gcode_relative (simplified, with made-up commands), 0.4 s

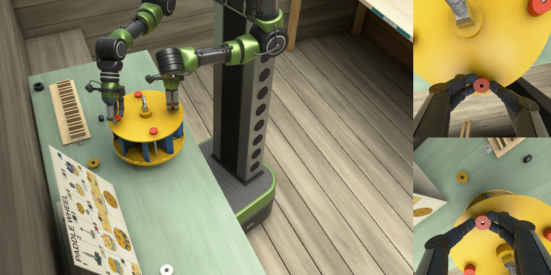R 494 23 192, -1 0 -100, -72 -69 0, 19, tips 0 -19 144, 12 16 146, -12 18 146. L 304 88 190, 0 -1 -100, -60 -80 0, 20, tips 0 20 145, 12 -17 146, -12 -18 147. Base. Camera 978 1082 1230, -45 -54 -71, -77 64 -1

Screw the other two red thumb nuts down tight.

T1 G91 G1 X-1.2 Y0.4 Z0.9 A-0.2 B0.5 C42.9 S28.0
T1 M100 (thumb) 0.0 -6.6 1.3
T1 M100 (index) 0.0 7.9 1.4
T1 M100 (middle) 0.0 6.8 1.1
T2 G91 G1 X-0.1 Y0.5 Z0.7 A0.6 B0.1 C40.5 S29.0
T2 M100 (thumb) 0.0 7.0 0.5
T2 M100 (index) 0.0 -5.7 0.4
T2 M100 (middle) 0.0 -5.4 0.7
